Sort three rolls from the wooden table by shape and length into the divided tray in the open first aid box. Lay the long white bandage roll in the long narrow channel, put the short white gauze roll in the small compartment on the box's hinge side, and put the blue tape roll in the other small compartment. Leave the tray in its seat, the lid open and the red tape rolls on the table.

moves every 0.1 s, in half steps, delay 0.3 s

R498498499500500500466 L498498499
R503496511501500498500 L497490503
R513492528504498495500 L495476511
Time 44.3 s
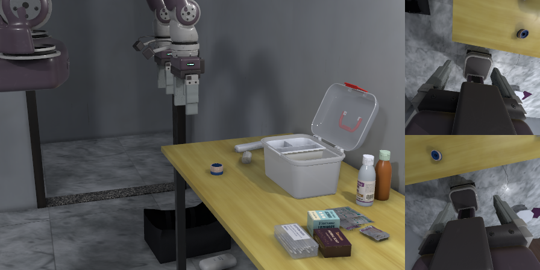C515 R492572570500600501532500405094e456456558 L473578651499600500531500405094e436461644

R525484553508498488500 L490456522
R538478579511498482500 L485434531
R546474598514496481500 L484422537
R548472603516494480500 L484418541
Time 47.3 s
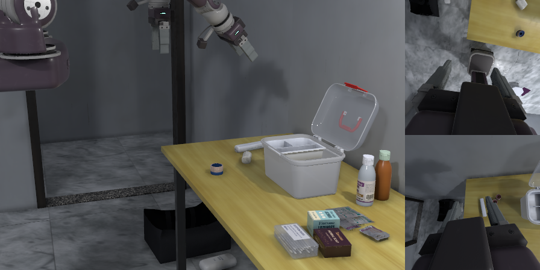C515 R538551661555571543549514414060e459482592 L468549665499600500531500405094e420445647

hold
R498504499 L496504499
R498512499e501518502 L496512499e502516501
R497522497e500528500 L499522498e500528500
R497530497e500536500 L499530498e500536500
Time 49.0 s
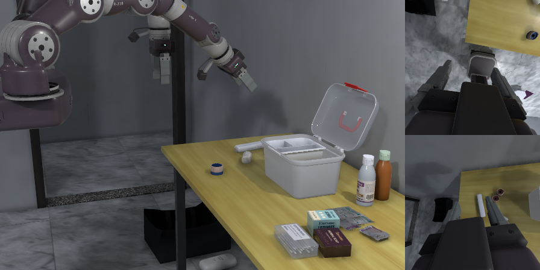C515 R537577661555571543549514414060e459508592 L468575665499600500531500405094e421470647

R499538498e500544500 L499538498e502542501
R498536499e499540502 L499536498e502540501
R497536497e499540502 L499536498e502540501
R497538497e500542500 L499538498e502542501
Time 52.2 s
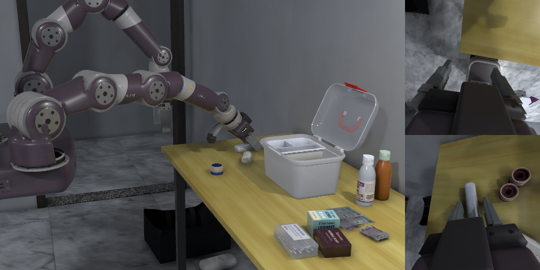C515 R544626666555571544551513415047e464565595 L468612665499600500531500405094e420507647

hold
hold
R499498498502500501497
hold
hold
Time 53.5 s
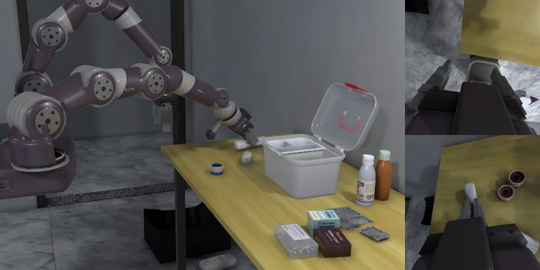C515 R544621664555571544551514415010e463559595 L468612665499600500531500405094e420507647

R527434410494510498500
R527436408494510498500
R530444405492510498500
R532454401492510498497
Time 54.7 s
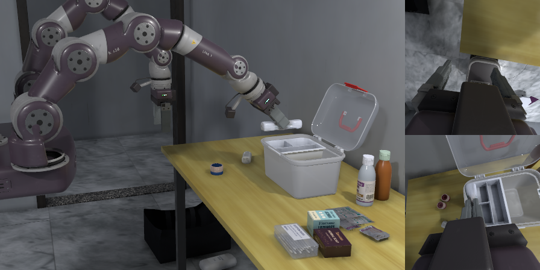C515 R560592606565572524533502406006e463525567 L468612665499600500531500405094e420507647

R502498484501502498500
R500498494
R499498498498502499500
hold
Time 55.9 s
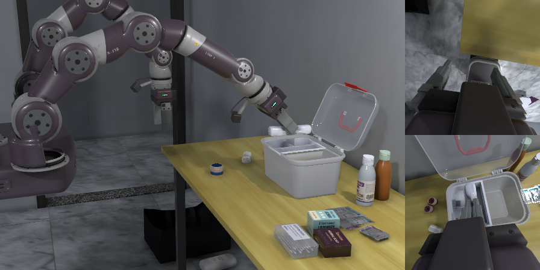C515 R564593596567572520529500404006e465524562 L468612665499600500531500405094e420507647

hold
R507506496500498500497
R517518492
R522528489
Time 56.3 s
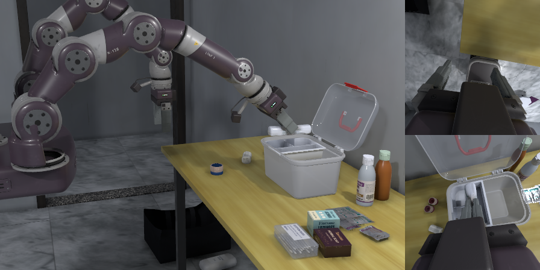C515 R564593596567572520529500404006e465524563 L468612665499600500531500405094e420507647

R524530488500498500500
R517530490
R510530494
R501530498501500498506
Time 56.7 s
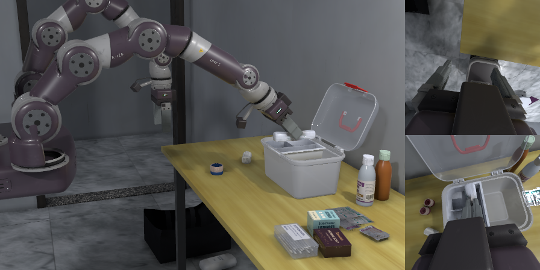C515 R567598595566572520530500405005e468528562 L468612665499600500531500405094e420507647

R498526499
R498520501
R497516503
R495510503
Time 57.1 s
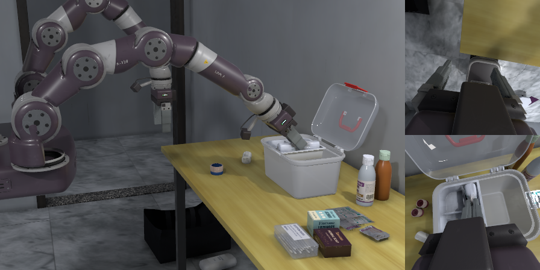C515 R570605593566572521531499405005e471534562 L468612665499600500531500405094e420507647

R496504501
R498500501
hold
hold
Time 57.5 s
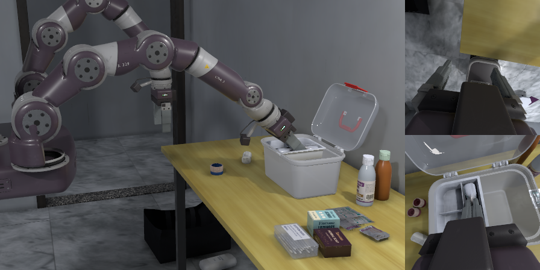C515 R569608594566572521531499405005e472535563 L468612665499600500531500405094e420507647

hold
R498498499502500501515
R498498499502500501509
hold
hold
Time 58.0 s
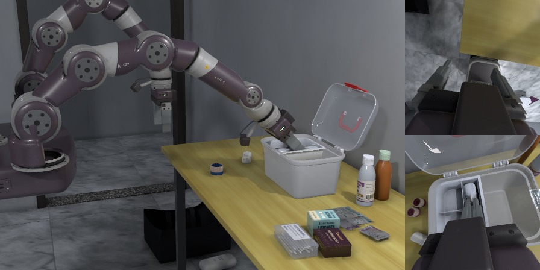C515 R569608594566572521531499405005e472535563 L468612665499600500531500405094e420507647

R498496499
R498484499
R496472499
R495468496
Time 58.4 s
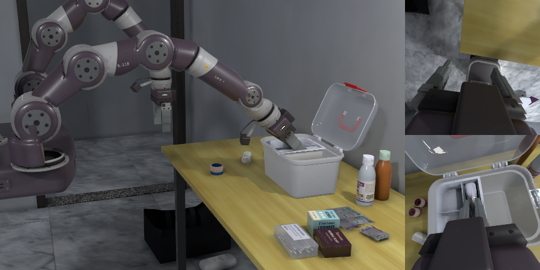C515 R569608594566572521531500405014e472535563 L468612665499600500531500405094e420507647

R495474496
R496484499
R496494499500500500530
hold
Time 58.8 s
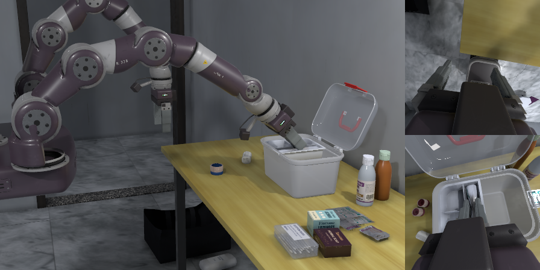C515 R569603594566572522531500405014e471532562 L468612665499600500531500405094e420507647

R498498499
hold
hold
hold
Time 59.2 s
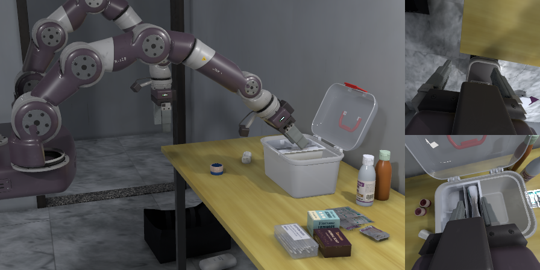C515 R569602594566572522531500405044e470531562 L468612665499600500531500405094e420507647

R498482499500500500516
R495466503498498499500
R479458523496486501500
R460462547493476504500
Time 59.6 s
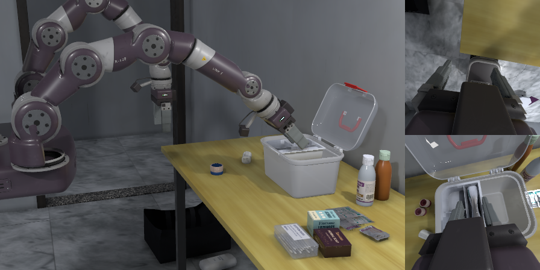C515 R569601594566572522531500405045e470531562 L468612665499600500531500405094e420507647

R452472561493470504500
R446482566492466506500
R447486564492464506500
R447488564490464506500
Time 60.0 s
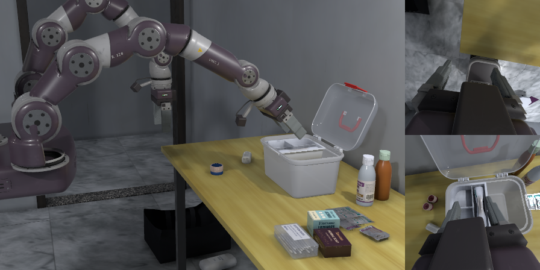C515 R563593601562574526542497409060e466525564 L468612665499600500531500405094e420507647

R448494562490464506500
R449500558492464506500
R455510552492464506500
R459520545492464506500
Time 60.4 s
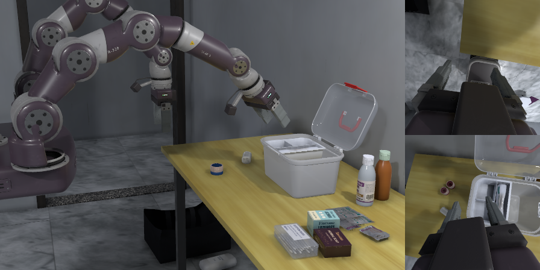C515 R552591615551578536564493423060e462523567 L468612665499600500531500405094e420507647

R464530540492466506500
R465538536492466506500
R472546527493466504500
R475554522493466504500
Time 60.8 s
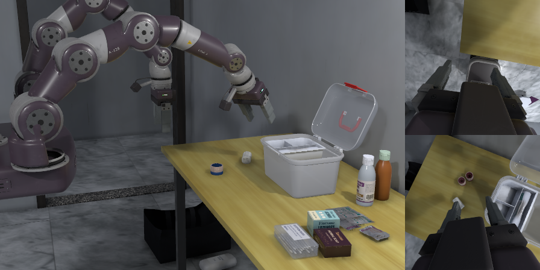C515 R544593625540582542580492440060e462525570 L468612665499600500531500405094e420507647

R479560517493466504500
R485558510495472505500
R490544506495480503500
R493526502498488501500
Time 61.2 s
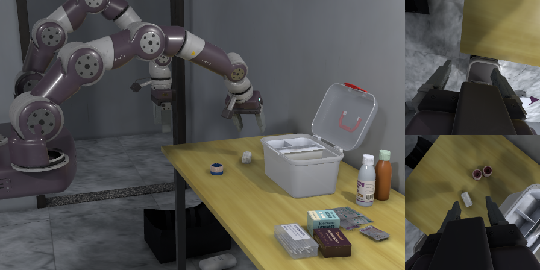C515 R538605632524586545594492466060e467535575 L468612665499600500531500405094e420507647

R496510501
R496502499500498500500
hold
hold
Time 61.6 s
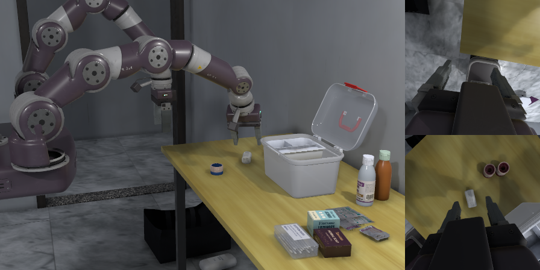C515 R536614634516588545598493479060e469540576 L468612665499600500531500405094e420507647

hold
R498512501500498500488
R497526503500494500500
R497538510500492500500
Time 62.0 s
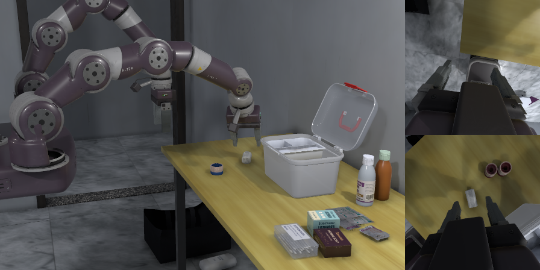C515 R536614634516588545598493480060e469540576 L468612665499600500531500405094e420507647

R499544512500492500500
R498540514
R501530513502498499500
R502518509
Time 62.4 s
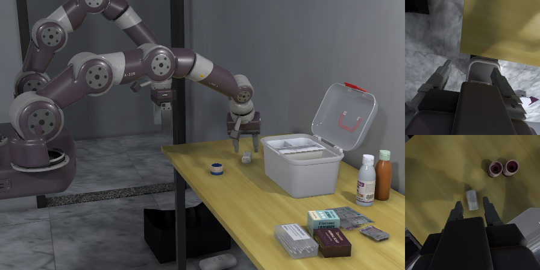C515 R536622636513588545599493485048e471547578 L468612665499600500531500405094e420507647

R501510504
R499504502
hold
hold
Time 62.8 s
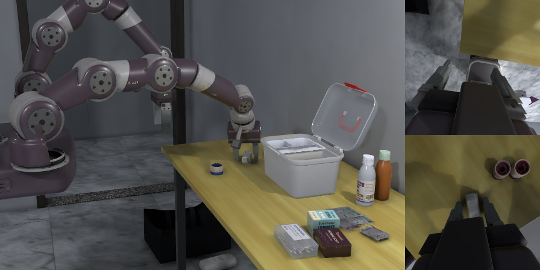C515 R536627638513588546599493486048e472552579 L468612665499600500531500405094e420507647

R499498498500500500471
hold
hold
R498498499500500500497
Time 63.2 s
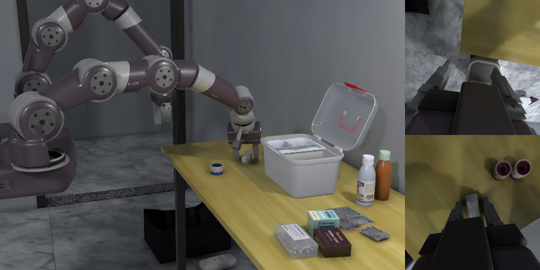C515 R536627638513588546599493486046e472552579 L468612665499600500531500405094e420507647

hold
hold
hold
hold
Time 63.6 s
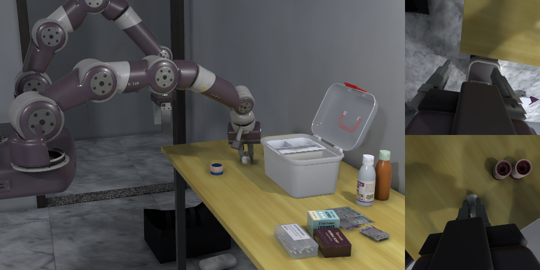C515 R536627638512588546599493486018e472552579 L468612665499600500531500405094e420507647

R497480495
R498460491500502500500
R506438485502512499500
R514426481502524499500
R520426479504532499500
R524434480505536497500
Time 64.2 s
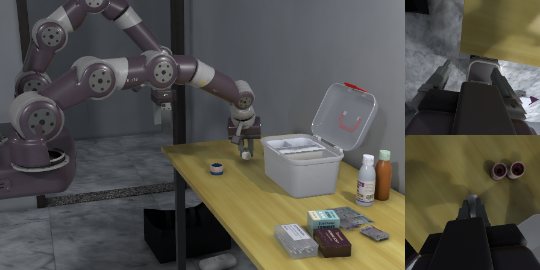C515 R537620636515588546598493482017e471546578 L468612665499600500531500405094e420507647

R529440479505536497500
R529444477505536497500
R532452474507538498500
R535462470506536500503
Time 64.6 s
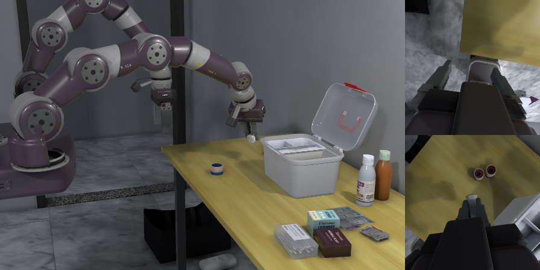C515 R541607633526586544592493461017e469538575 L468612665499600500531500405094e420507647

R540468467505536497500
R543474464505536497500
R544478462505536497497
R544484460505538497500
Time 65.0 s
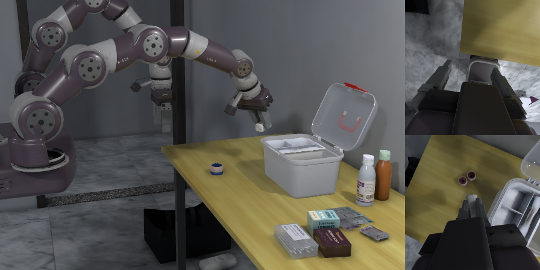C515 R550597626539583538575495434020e467532573 L468612665499600500531500405094e420507647

R547490459505538497500
R550494456505536497500
R550498456505536497500
R547498457505534497500
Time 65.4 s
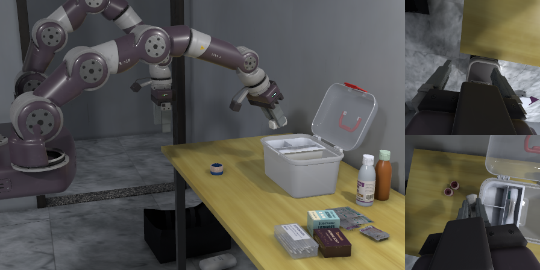C515 R560594617550582529554497416018e469534571 L468612665499600500531500405094e420507647

R536498468503526497500
R522500479502518499500
R511498491
hold
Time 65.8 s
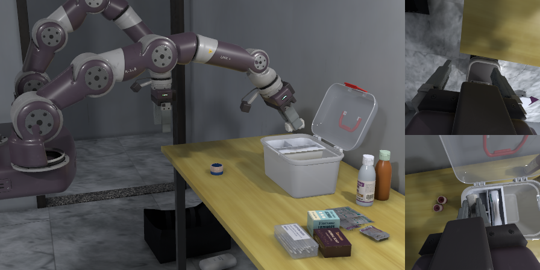C515 R570594609556580520533500406018e474540570 L468612665499600500531500405094e420507647

hold
hold
hold
R498512499
R500528500
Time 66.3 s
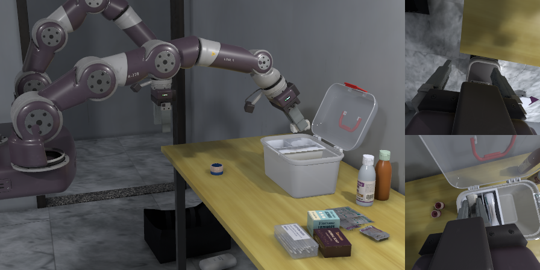C515 R571594608557580518530500404018e475542570 L468612665499600500531500405094e420507647

R500538500499500502500
R500538500
R499536498
R499530498500498500500
R498524499
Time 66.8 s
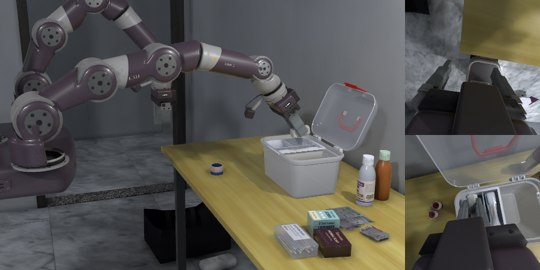C515 R572600608556581518530500404018e476546571 L468612665499600500531500405094e420507647

R498518499
R496512499
R496506499500500500513
hold
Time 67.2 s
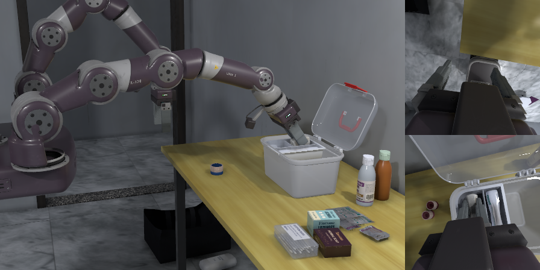C515 R572606608556581518530500405018e476548571 L468612665499600500531500405094e420507647

hold
hold
hold
hold
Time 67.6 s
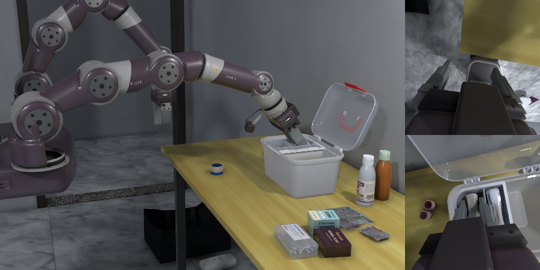C515 R572609608556581518530500405031e477548571 L468612665499600500531500405094e420507647

R499482498
R499464498
R498446499
R490438499501502498500
R456448500500502500500
R418466502498500506535
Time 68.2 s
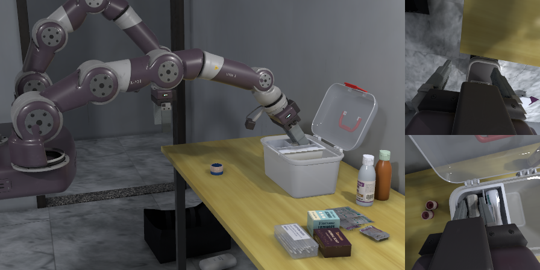C515 R572605608556581518530500405031e476547571 L468612665499600500531500405094e420507647

R393480504495500509500
R385492503495500511500
R384502505497500512500
R385510503497500512500
